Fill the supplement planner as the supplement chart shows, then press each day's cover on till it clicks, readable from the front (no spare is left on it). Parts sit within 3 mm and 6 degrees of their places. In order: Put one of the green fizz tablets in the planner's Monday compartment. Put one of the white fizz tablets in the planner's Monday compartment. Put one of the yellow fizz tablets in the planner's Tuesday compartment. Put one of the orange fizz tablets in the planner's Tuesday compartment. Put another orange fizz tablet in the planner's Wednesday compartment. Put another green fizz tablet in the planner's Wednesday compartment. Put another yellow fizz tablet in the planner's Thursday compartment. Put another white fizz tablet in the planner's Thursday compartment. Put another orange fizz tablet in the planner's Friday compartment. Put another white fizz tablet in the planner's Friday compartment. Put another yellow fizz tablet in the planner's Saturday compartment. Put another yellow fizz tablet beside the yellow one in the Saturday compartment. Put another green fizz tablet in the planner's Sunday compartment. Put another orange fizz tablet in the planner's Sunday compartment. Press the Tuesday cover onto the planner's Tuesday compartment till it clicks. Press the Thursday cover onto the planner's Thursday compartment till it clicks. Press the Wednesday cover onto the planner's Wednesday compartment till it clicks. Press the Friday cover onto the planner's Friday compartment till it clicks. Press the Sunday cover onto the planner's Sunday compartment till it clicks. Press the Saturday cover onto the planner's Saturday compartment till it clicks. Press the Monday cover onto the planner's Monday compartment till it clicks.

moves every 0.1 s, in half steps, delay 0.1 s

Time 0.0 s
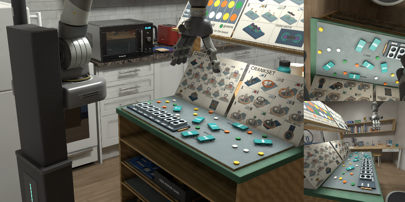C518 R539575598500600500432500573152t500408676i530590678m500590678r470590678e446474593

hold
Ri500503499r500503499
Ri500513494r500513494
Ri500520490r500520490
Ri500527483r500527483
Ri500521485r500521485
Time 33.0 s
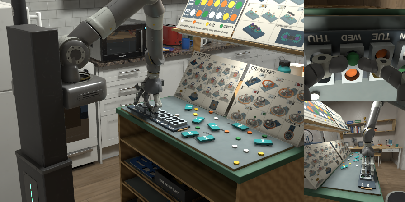C518 R496660707493599512447486584014t500478658i530600674m500515660r470600674e493510643

Rt500503499m500496498
R500498498t500501499m500499499
Rt500499500m500501500
R498498500t500497500m500502500
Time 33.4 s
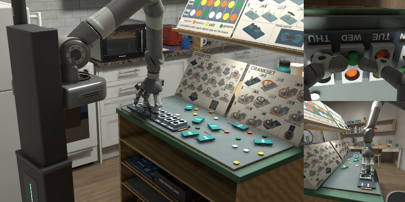C518 R496660707493599511447486584014t500478658i530600674m500515660r470600674e492510643

R500496500t500496500m500504500
R502492500t500491500i500512493m500512500r500512493
R512490501t500494500i500518489r500518489
R543492502502496500500i500518488r500518488
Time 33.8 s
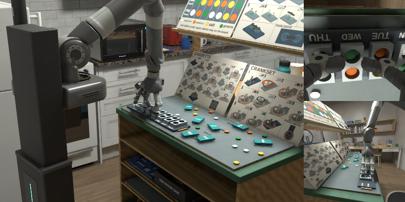C518 R497659707493599511447487584027t500473658i530606670m500523660r470606670e492510642

R576494502502494500500i500513490r500513490
R605498500500492500500t500499500
R621500502500492500500i500505496r500505496
R625500503500492500500
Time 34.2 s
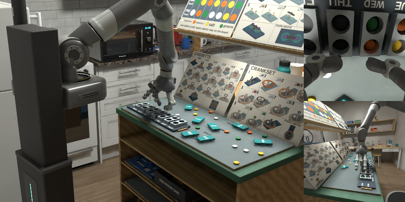C518 R515657707492599512443486581035t500470658i530622659m500528660r470622659e498515637

R625502503500490500500i500501499r500501499e540562479
R623506503500490500500
R617512501500492498500
R590518503500494498500i500503497r500503497
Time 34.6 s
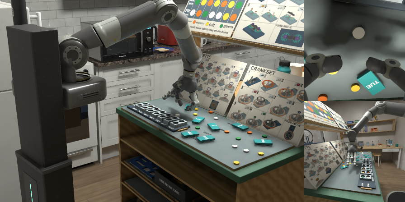C518 R543658708490599511437486577035t500470658i530622659m500528660r470622659e508529632

R557520501500496498500
R527514500
hold
hold
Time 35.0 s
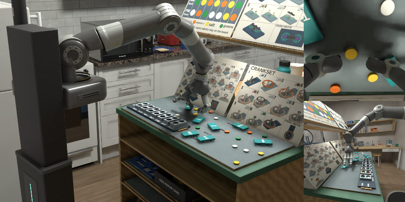C518 R554662708490599511435486575035t500470658i530622660m500528660r470622660e511539634

Ri500504496
R500502500t500504500i500503497m500496500r500503497
R502514500t500505500m500495500
R502526500m500495500
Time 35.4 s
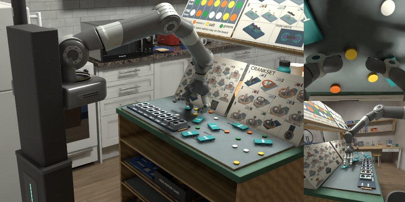C518 R554662708491599511435486575031t500472658i530622660m500526660r470622660e511539634

R500526500t500503500m500495500
R498518500t500503500m500495500
Rt500503500m500495500
R500502502t500504500m500495500
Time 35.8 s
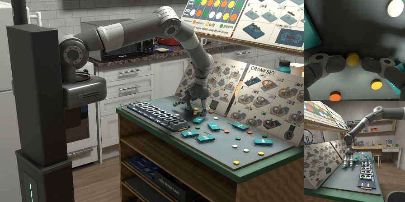C518 R554667708491599511435486575021t500475658i530621660m500520660r470621660e512542635

Rt500504500m500495500
R500500500t500504500m500495500
Rt500501499m500499500
Rt500501498i500503498m500497498r500503498
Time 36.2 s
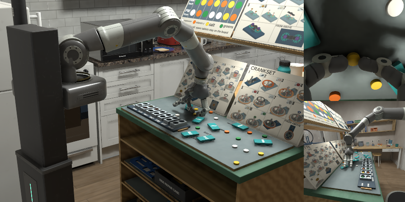C518 R554667708491599511435486575014t500479659i530621660m500516661r470621660e512542635

R498498500t500502498i500499501m500495497r500499501
R496484499i500495504m500495497r500495504
R488468499500502500500t500503498i500492506m500494497r500492506
R458460494500508500500i500492506r500492506
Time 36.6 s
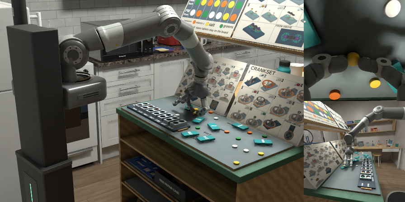C518 R553665708491599511435486575014t500478658i530619662m500516660r470619662e511541635

R427462489500514500500i500492506r500492506
R399474482500518500500i500492505r500492505
R383490480500522502500
R377498481500524502500e465436502
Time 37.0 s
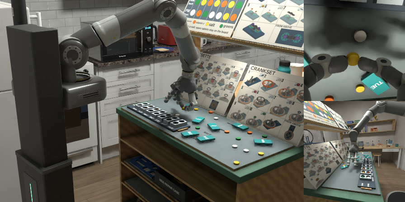C518 R535658705493599512445486582014t500478658i530608670m500515660r470608670e506526632

R383500482500522502500i500495503r500495503
R411500485500516502500i500494503r500494503
R443500490500510502500
R475508494
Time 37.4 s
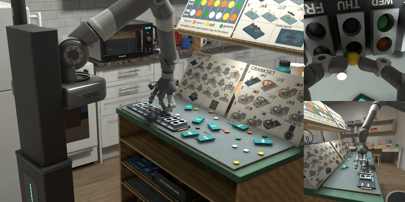C518 R513658701495599513458486589014t500478658i530602673m500515660r470602673e498513634

R492514498
hold
hold
hold
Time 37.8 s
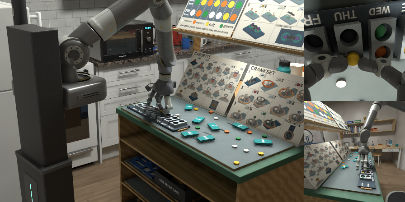C518 R511660701494599513459486590014t500478658i530600673m500515660r470600673e497513635

hold
R502500500t500503499m500495498
R502498500t500501500m500498500
Rt500499500m500501500
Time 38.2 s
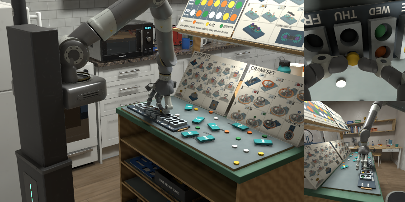C518 R511660701494599513458486590014t500478658i530600673m500515660r470600673e498513635

R500496500t500498500m500503500
R502494500500502500500t500496500m500504500
R508490502500504500500t500490500i500510494m500511500r500510494
R527490507500508500500t500493500i500515491m500510500r500515491
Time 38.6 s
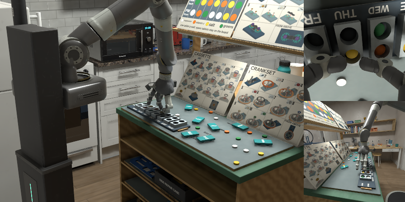C518 R511659701494599513459486590020t500476658i530601673m500518661r470601673e497512635

R551494510500514500500t500496500i500515490r500515490
R569504512500520500500i500513491r500513491
R573512513500522500500i500510492r500510492
R559518512500518500500
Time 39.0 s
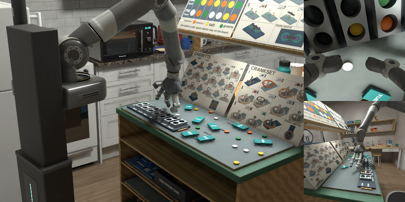C518 R524659703496599514471486595034t500470658i530620661m500527661r470620661e499515634

R537520509500510498500i500503497r500503497
R518514504500504498500
hold
hold
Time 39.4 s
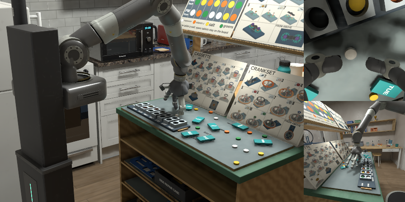C518 R531662705496599514478486596034t500470658i530624657m500527661r470624657e502521636

hold
R500514500t500505500i500501500m500495500r500501500
R500526500
R500526498t500505500m500494500
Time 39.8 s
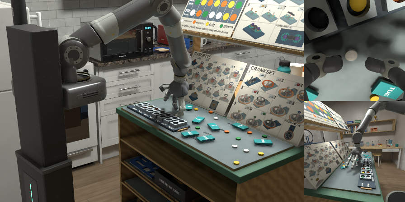C518 R530664705497599514477486596030t500472658i530625657m500525661r470625657e503521636

R502518499m500494500
Rt500503500m500494500
Rt500503500m500494500
Rt500504499m500494499
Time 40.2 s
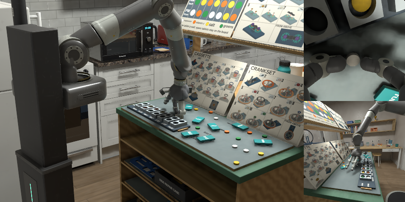C518 R531667705497599514477486596019t500476658i530625657m500518661r470625657e504524637

R498500500t500504499m500494499
Rt500504500m500495500
Rt500501499i500499501m500497498r500499501
R500500500t500502498i500494505m500494496r500494505
